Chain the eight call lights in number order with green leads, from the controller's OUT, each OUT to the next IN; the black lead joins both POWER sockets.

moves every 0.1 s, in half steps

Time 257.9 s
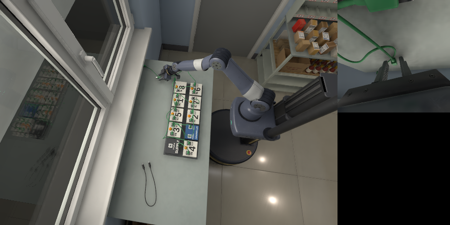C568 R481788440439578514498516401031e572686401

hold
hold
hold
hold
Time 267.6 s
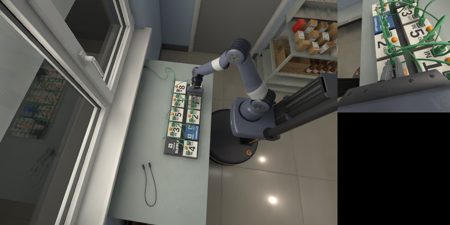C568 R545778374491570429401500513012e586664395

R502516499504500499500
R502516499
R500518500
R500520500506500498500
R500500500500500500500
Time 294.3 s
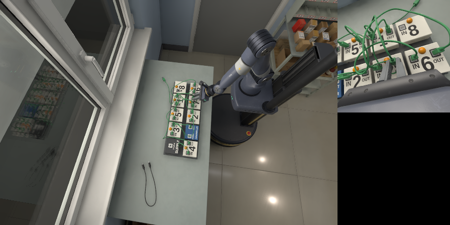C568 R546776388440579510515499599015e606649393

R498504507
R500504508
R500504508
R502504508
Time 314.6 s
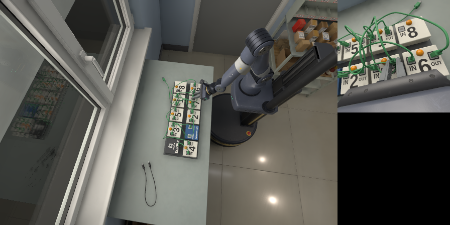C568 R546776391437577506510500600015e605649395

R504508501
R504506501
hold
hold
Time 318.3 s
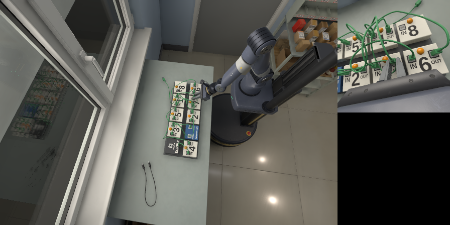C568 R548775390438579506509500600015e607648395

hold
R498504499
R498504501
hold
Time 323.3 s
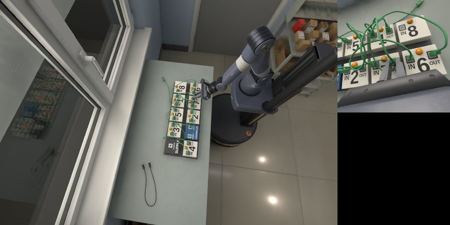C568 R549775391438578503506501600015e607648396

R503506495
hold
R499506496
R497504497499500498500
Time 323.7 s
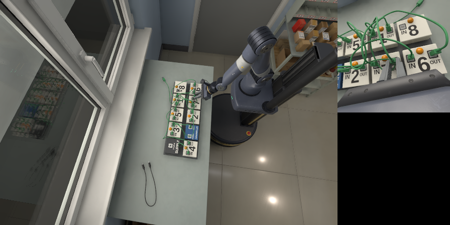C568 R549775390438579503506501600015e607648396

R496504495
hold
hold
R498504499
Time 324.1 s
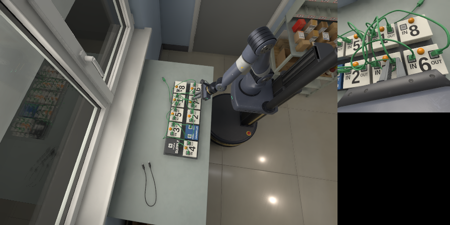C568 R548775390438579503506501600015e607648396

R497504497
hold
hold
R500504500
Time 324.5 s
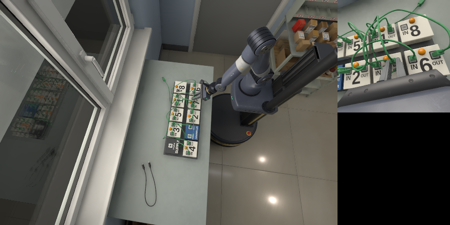C568 R547775389438579503506501600015e607648395

hold
hold
R502506501
R502506501499498498500
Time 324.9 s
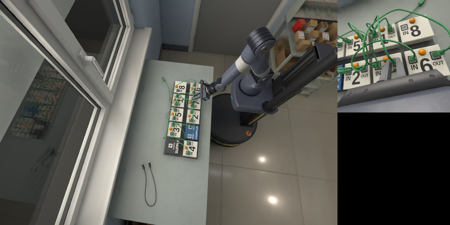C568 R547776389438579503506501600015e606649395

R502506499
R502508499
R502510501
hold
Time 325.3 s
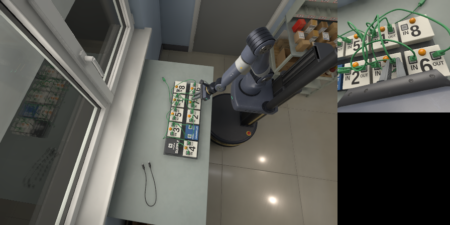C568 R547776389438579503505501600015e606649395

R502510499
R504512499
R504514499
R504516499
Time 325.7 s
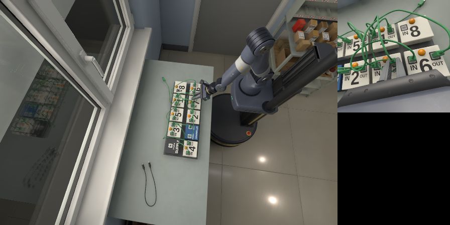C568 R547776390437578503505501600015e606649395

R504518501498498494500
R504520501
R504520499500500492500
R504522499
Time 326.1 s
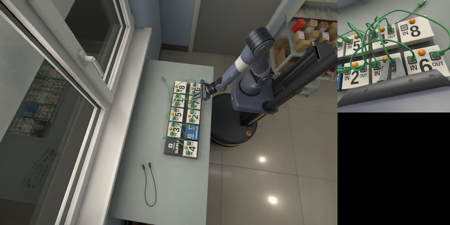C568 R547776390437578503505501600015e605649395

R504524501
R506526500
hold
R506528500499500490500
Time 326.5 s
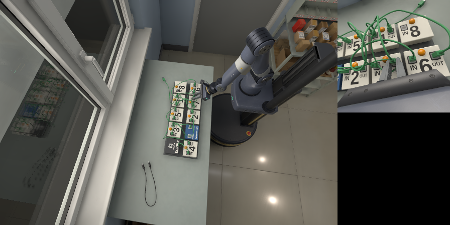C568 R547776390437578503505501600015e605649395

R506530500
R506532500
hold
R504532501498498488500
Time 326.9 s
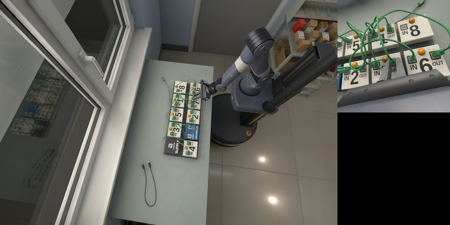C568 R547776390437578502505501600015e605649395

hold
R507530502499500490500
R507532502
R507532502499500490500
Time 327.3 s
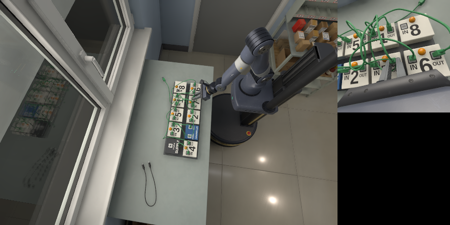C568 R548777390438578501505502600015e605649396

hold
R506532500498500488500
hold
R506532500
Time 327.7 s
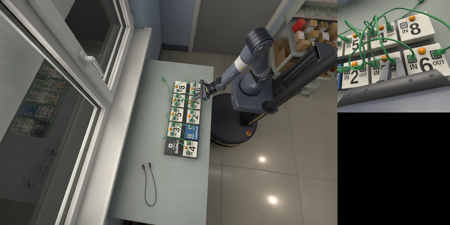C568 R548777390439579501505503600015e604650396

hold
R506532500499500490500
hold
R506532500
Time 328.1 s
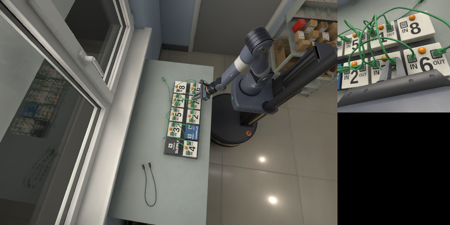C568 R548778390439579500505503600015e604650396

R507532502499500490500
R508532500
R507532502499500490500
R506532500
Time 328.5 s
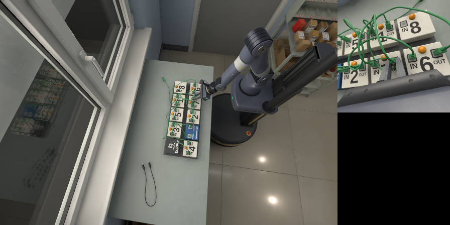C568 R548778390439579500505505600015e604650396

R506532500
R508532500
R506532500499500490500
R506532500
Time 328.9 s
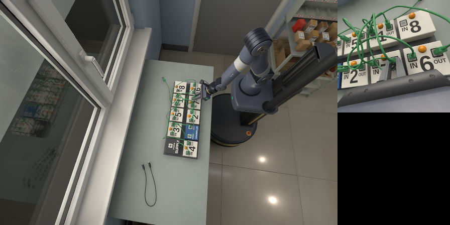C568 R548779390439579499505505600015e603650396

R506532500
R506532500
R507532502499498490500
R506532500
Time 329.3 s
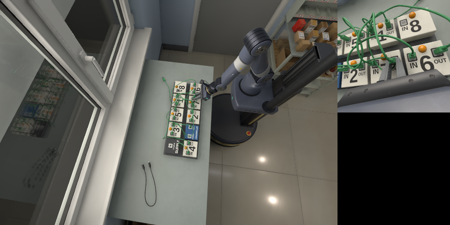C568 R549779390439579498504506600015e603650396

hold
R508534500
R498500501500500500500
hold
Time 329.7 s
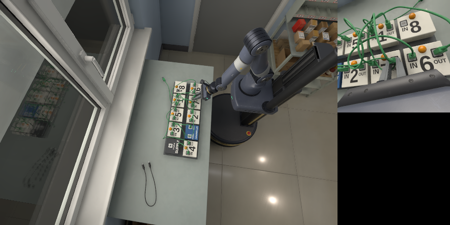C568 R548778390438578499505505600015e603650396

hold
hold
hold
R502494499
R502482501
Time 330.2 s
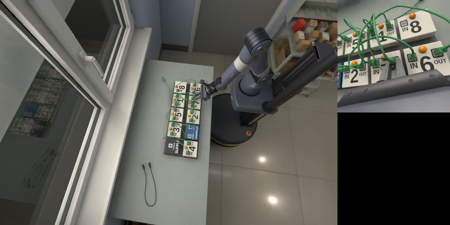C568 R548778389439579499505505600015e604650396

R503464503
R503452503500502500500
R503454503498506501500
R501464504499510502500
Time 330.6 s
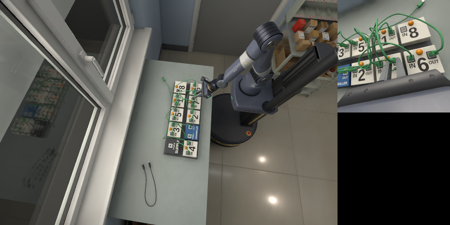C568 R549769390439579499507506600015e614644399

R499468504501514502500
R501472504501518502500
R502474506499520502500
R502474506499524502500
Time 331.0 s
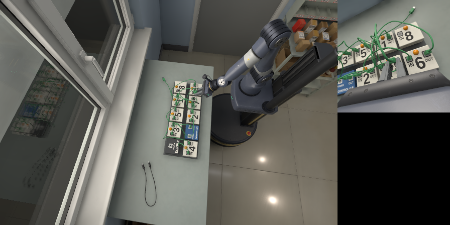C568 R549763391438578507519506598015e621642399

R500472508497530503500
R501470510497538503500
R500468513496546501500
R500466515496554499500
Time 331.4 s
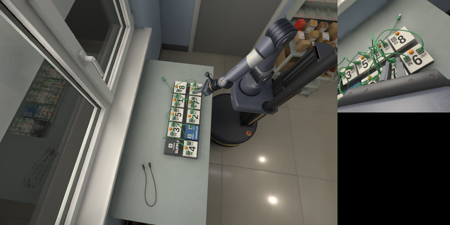C568 R549756393441577523545509589015e625640398

R499466519493556498500
R500466521491558498500
R499468523489558497500
R495470526488560493500
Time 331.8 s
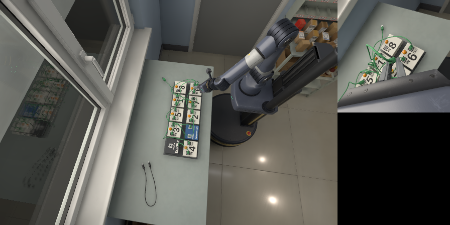C568 R548749397456580540578512561015e626640398

R495474533484558494500
R496476535482556495500
R495478537479554494500
R495480537475554495500
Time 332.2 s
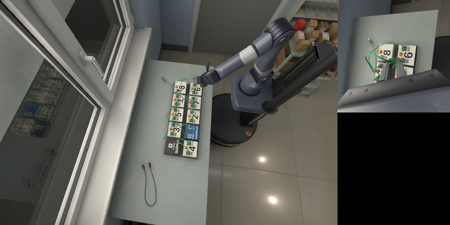C568 R547744404478588543597514521015e623641400

R495480539472552498500
R493480540468552499500
R493482540467550502500
R493484540466546504500
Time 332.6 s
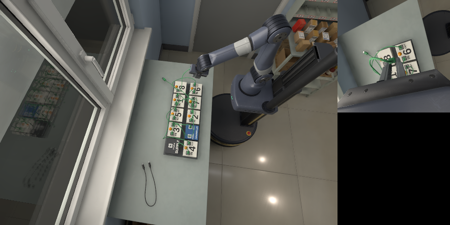C568 R545740412494596527597512479015e622641406

R495484539463544509500
R496486541462544512500
R494488542461542516500
R493488540462540520500
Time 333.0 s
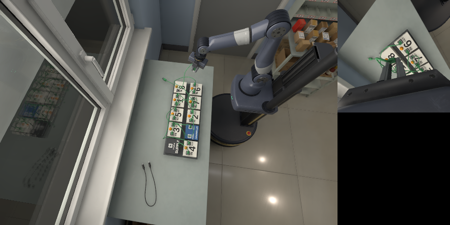C568 R544737420490599500583509445015e624640412

R495488539465538523500
R496488541464538527500
R495488539466538531500
R493488540469538535500
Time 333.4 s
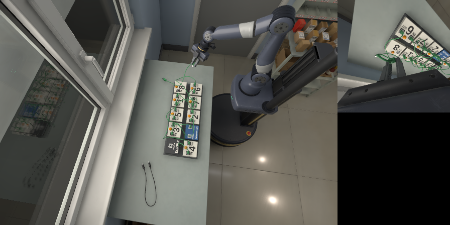C568 R542734429468592480562505422015e631639416

R495490537473534535500
R494492535476534537500
R494494535479532535500
R496494535483528532500
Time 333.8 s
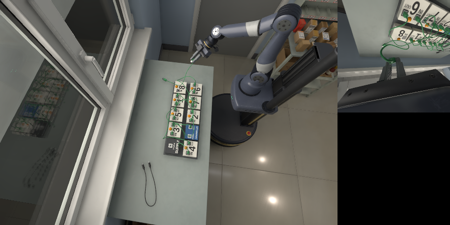C568 R541733437439575476539502408015e635638418

R496494535486526531500
R493494538490524528500
R492494542492520523500
R492494544494516521500
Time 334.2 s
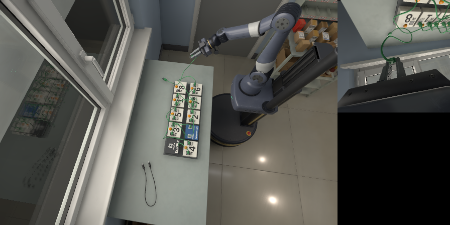C568 R539732445421559482523501403015e635638420

R495496537496512514500
R495498531498506507500
R497498518
hold
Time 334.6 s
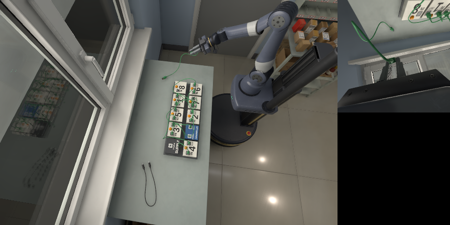C568 R538731451417553485517500402015e633639423

hold
hold
hold
hold
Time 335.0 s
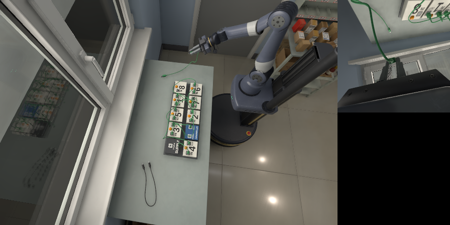C568 R538731451417553485517500402015e633639423

R499498498
hold
hold
hold
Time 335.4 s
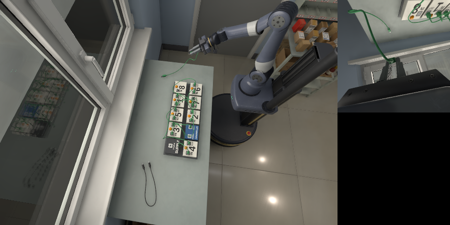C568 R538731451417554485517500402015e633639423

hold
hold
hold
hold
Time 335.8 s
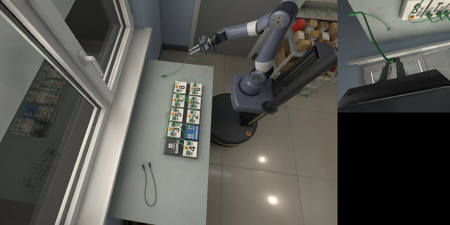C568 R538731451417554485517500402015e633639423

R502502499
R502508499e501508498
R500518500e501518498
R500528500e501530498
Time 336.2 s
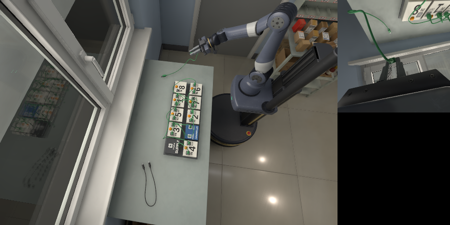C568 R538733451417554485517500402015e633641423

R500538500e500538500
R500548500e496544501
R500554500e493546504
R502550499e497544503
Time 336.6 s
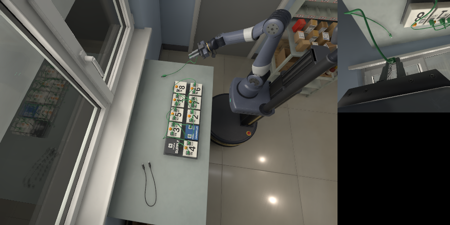C568 R538744451417554485517500402015e632650424

R502540499e502540499
R502540499e501540498
R500542500e500542500
R500542500e500542500
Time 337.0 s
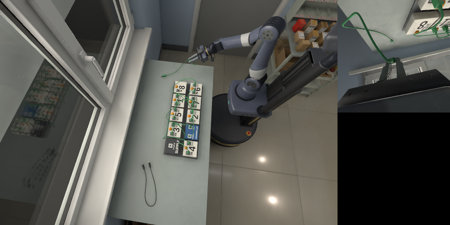C568 R538753451417554485517500402015e632659424

R500540500e500542500
R500538500e501540498
R500540500e501542498
R501542502e500542500
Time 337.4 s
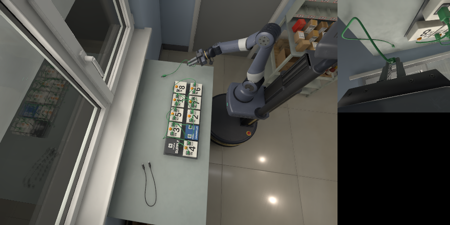C568 R538762451417554485517500402015e632669424

R502542501e500542500
R502542499e502542499
R500540500e501542498
R500540500e501542498
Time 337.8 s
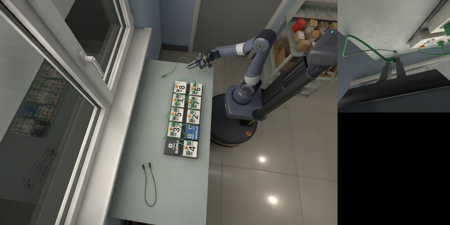C568 R538772451417554485517500402015e632678424

R500542500e502542499
R502540499e503542497
R500530500e508540493
R500520500e507528494
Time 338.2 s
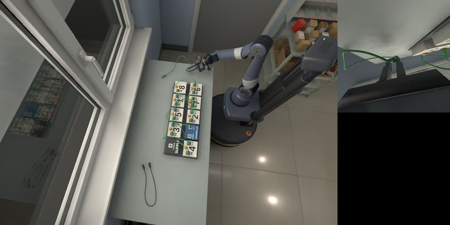C568 R538780451417553485517500402015e632687423

Re503512497
hold
hold
hold
R502502499500494500500
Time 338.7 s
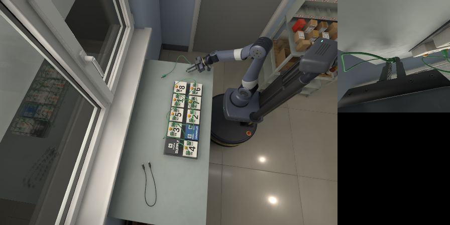C568 R538781451417554485517500402015e633689423

R501504498500486500500
R500504494500476500500
R500504492500468500500
R502508491500464500500
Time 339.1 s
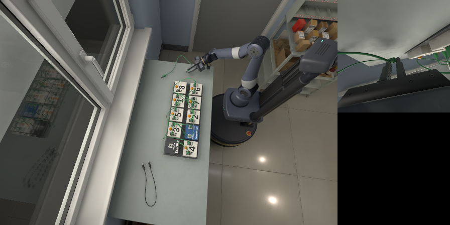C568 R538782450421554472534500406015e630690427

R502510491500462500500
R500510492500460500500
R499512490501460502500
R501512489499462502500
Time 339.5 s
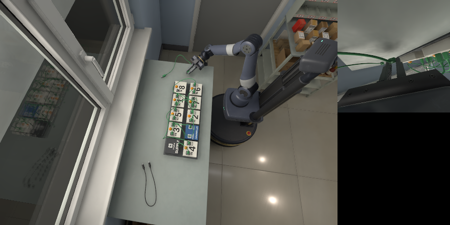C568 R538784448432553450559500420015e623694435

R502512491498466501500
R502514493500472500500
R500514494500478500500
R501510496500486500500
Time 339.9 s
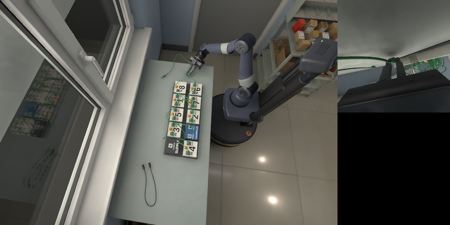C568 R538787446444553436575500434015e617699441

R499508498500494500518
hold
hold
R502500499
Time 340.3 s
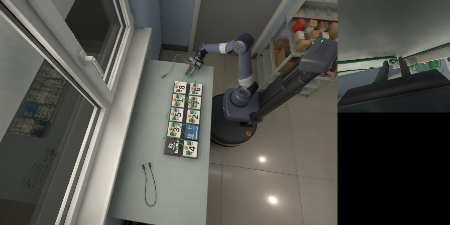C568 R538788446446553434577500436033e615700442

hold
hold
R501498502
R504496505
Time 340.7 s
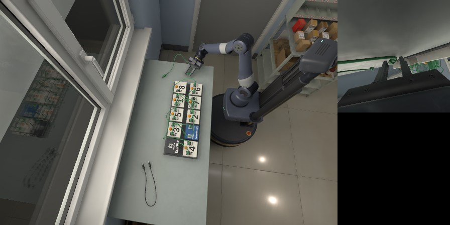C568 R538788446446553434577500436033e615700442

R509492510
R515486516
R521480523
R522478525
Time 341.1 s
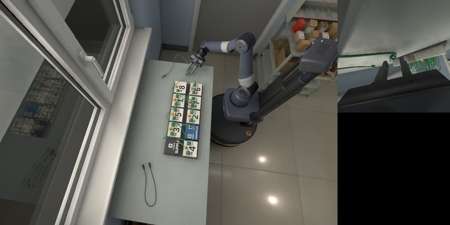C568 R542785450446553435577500436033e618699443

R520480523
R513486515
R509492508
R505496503
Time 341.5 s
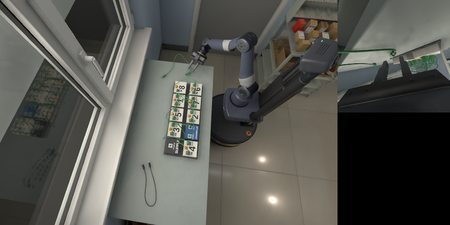C568 R544782453446553435577500436033e620698443

hold
hold
R504492505500500500494
R510484512
R518472520502504501500
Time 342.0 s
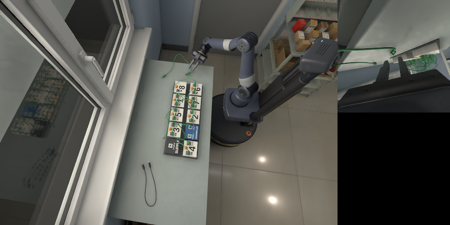C568 R545781455446553434577500436027e621698443

R526462525507510504500
R529464519515522508500
R526472505520532511500
R520490483522538512500
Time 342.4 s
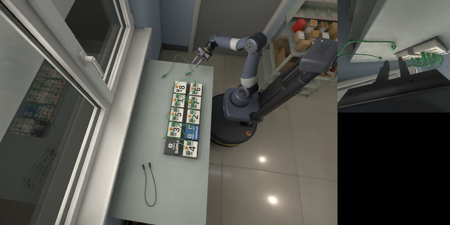C568 R551774458434555449566510426027e631692434

R510508470522536510500
R496528472517526507500
R487538483510516505500
R487536491
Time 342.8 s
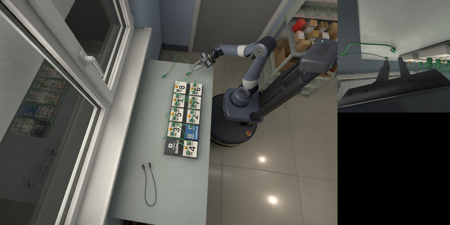C568 R550778453422556471549524416027e637688424

R490524495
R495510497
hold
R500500500
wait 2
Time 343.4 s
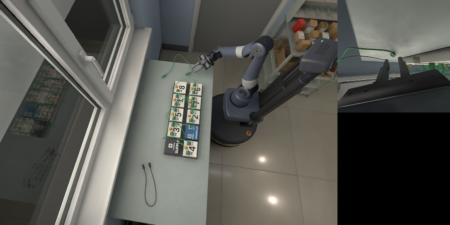C568 R549782452422556471549524416027e635689426

hold
R495502497
R486504496501502498500
R479508492
R476510489
